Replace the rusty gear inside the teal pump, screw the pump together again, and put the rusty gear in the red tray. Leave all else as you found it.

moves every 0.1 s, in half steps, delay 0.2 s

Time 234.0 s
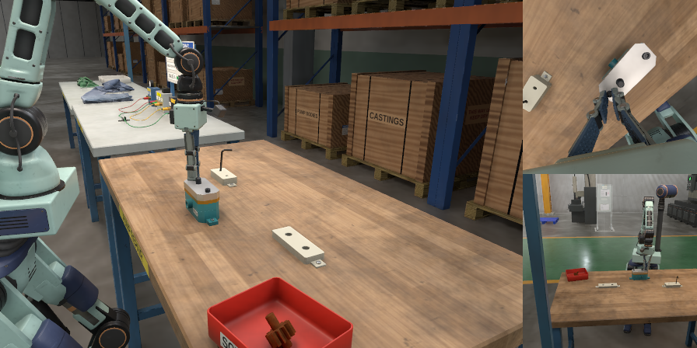C518 R456584509499600500480499402011e389462490

R507498500499600498500
R506498498499600498500
R504498499499600498500
R500500500500488500500
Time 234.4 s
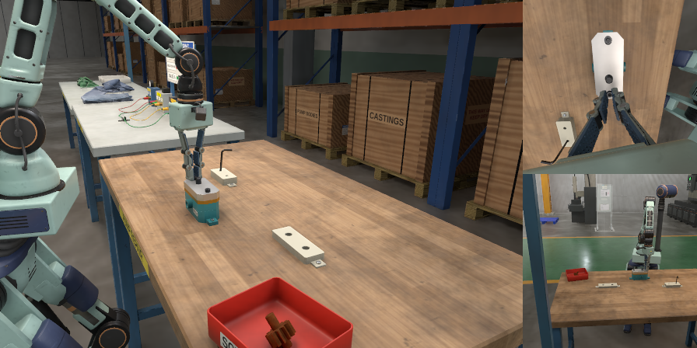C518 R456584509499600500419499442011e389462492

hold
hold
hold
hold
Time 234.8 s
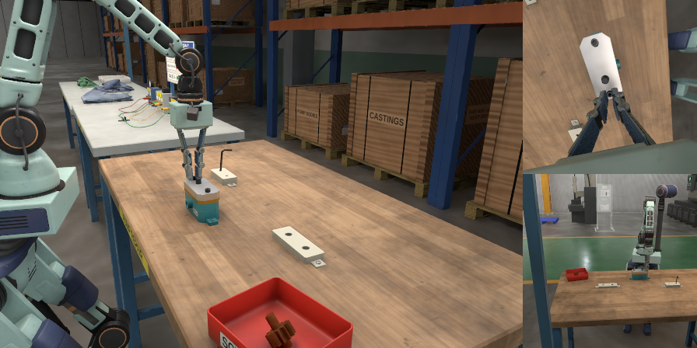C518 R457584509499600500412499453011e389462492

R500502500500500500510
R500502500500500500507
hold
hold
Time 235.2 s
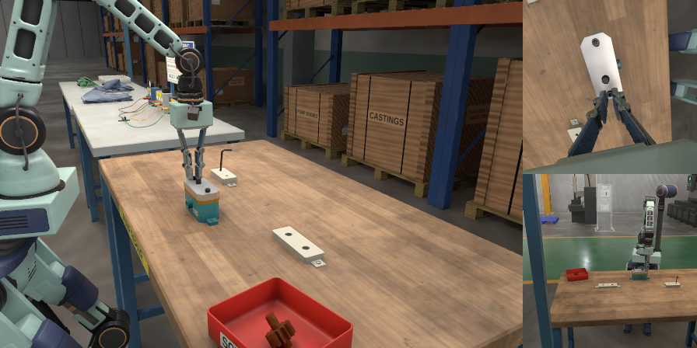C518 R457584509499600500412499453017e389462492

R500500500
R500484500500498500500
R502464506500492500510
R512454536501466502500
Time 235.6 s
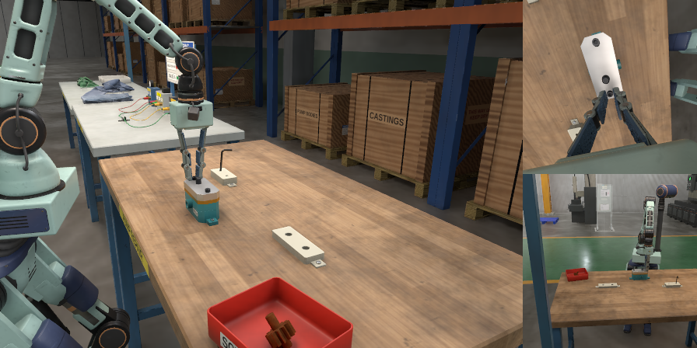C518 R457584509499600500412499453018e389462492

R523460570504436505500
R529478598504426505500
R529492608505428504500
R528498614504430505500
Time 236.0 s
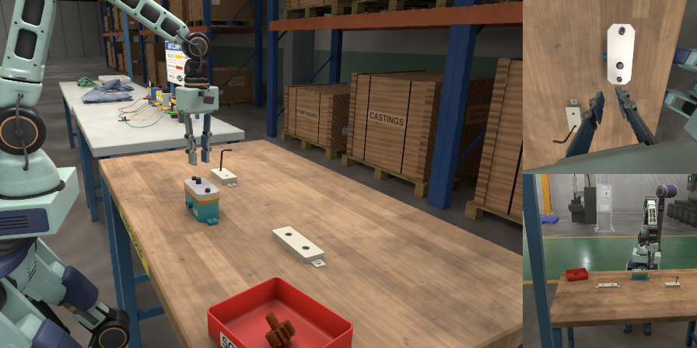C518 R460575520497600501432499427028e388462493

R528500611504434505500
R528502614504434505500
R528502611502434503500
R527502607502438503500
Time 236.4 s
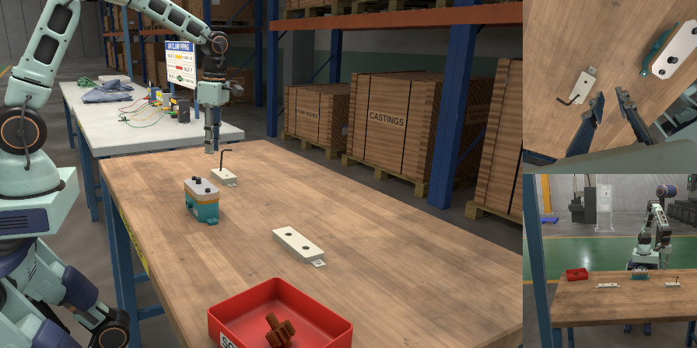C518 R466574545493600501478499402028e400468503

R525504596501442504500
R520506577500452503500
R514508552501466502500
R506506528503482500500
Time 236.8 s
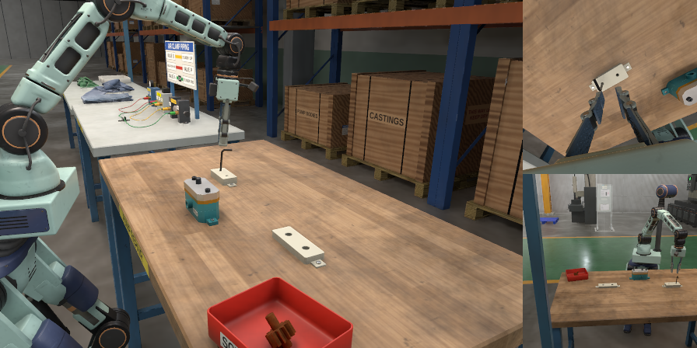C518 R472575567489599496524499403028e412480515

hold
hold
hold
hold
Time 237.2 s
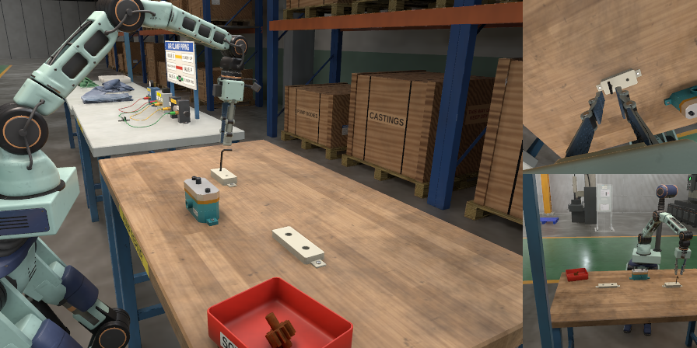C518 R473576572489599496535500406028e416485519

hold
hold
R500512497503500500494
R501524494
R499530496
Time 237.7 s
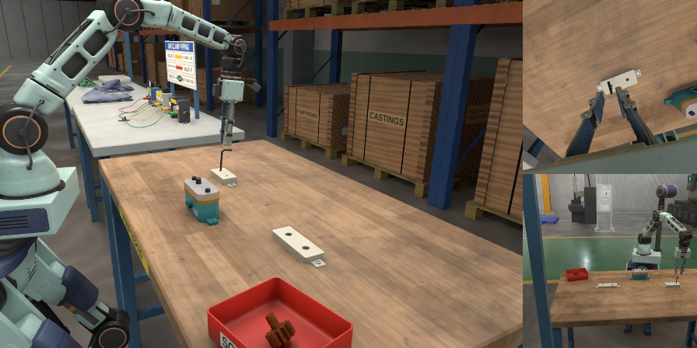C518 R473576572489599497535500406028e416485519

R499532498
R496532498
R498526497
R499514498503500500500
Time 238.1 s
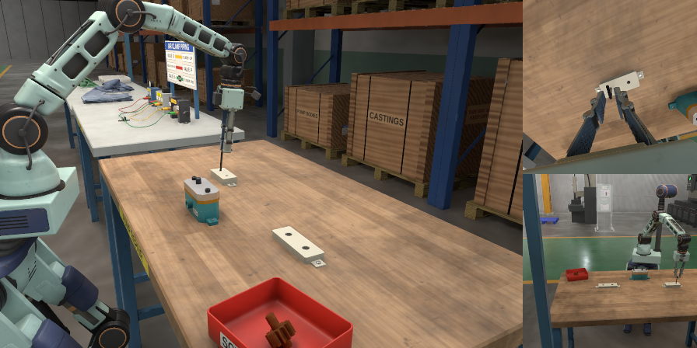C518 R473583571489599497535501406022e417485519

hold
R500500500500500500500
R498500501500500500478
hold
